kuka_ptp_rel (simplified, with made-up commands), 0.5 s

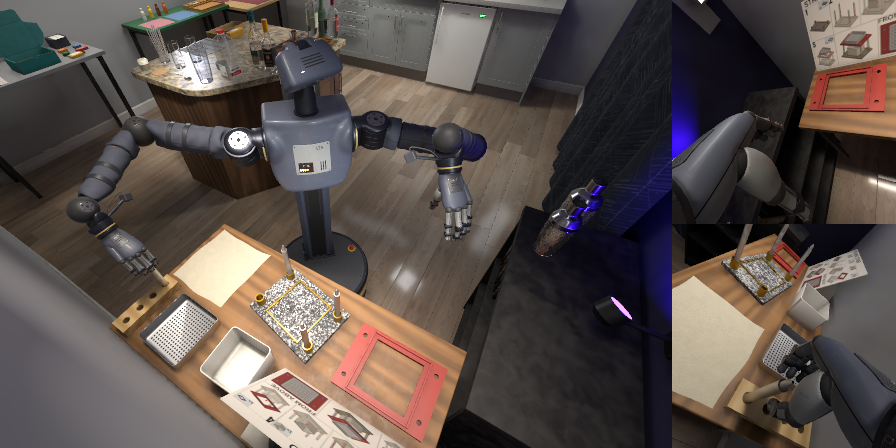R joints 61 111 -73 93 136 -67 -76, 330 -565 167, 0 0 -100, 68 73 0, 36, tips 15 21 124, 21 72 126, 4 72 125, -13 73 122, -27 74 110. L joints 76 67 -42 121 74 -98 45, 478 305 315, 0 0 -100, -100 0 0, 96, tips 15 12 123, 21 -106 124, 4 -106 125, -12 -107 122, -28 -104 102. Torso joints 640. Base. Camera 972 -70 950, -65 11 -75, 19 98 -2

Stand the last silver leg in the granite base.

R: PTP_REL {A1 -0.05, A2 -0.28, A3 -1.27, A4 -0.13, A5 0.26, A6 1.01, A7 -0.92}
R: GRIP(36.4)
